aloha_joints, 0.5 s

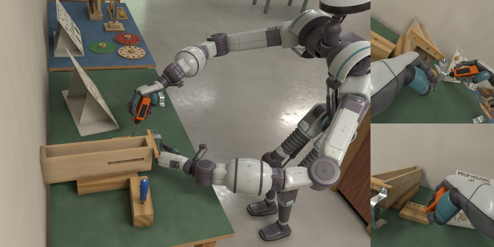R joints 85 33 -71 83 32 -40 65, 939 -42 957, 30 37 -88, 94 3 33, 36, tips 20 29 153, 29 84 155, 5 86 154. L joints 65 40 -54 73 136 -25 -3, 869 129 898, 5 -96 -26, -100 -5 0, 2, tips 21 -45 153, 29 -67 154, 6 -67 155. Torso joints 487. Base. Camera 1193 1219 1888, -29 -75 -60, -96 26 13
[1.127, 0.689, -0.940, 1.271, 2.377, -0.429, -0.060, 0.01, 0.021, -0.045, 0.153, 0.029, -0.067, 0.154, 0.006, -0.067, 0.155, 1.488, 0.574, -1.234, 1.454, 0.556, -0.693, 1.139, 0.30, 0.020, 0.029, 0.153, 0.029, 0.084, 0.155, 0.005, 0.086, 0.154, 0.487, 0.000, 0.000, 0.000]

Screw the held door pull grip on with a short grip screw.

[1.128, 0.687, -0.939, 1.266, 2.378, -0.431, -0.062, 0.00, 0.024, -0.068, 0.144, 0.029, -0.052, 0.148, 0.006, -0.059, 0.150, 1.486, 0.565, -1.235, 1.438, 0.558, -0.686, 1.134, 0.17, 0.024, 0.068, 0.140, 0.029, 0.059, 0.146, 0.007, 0.074, 0.150, 0.487, 0.000, 0.000, 0.000]
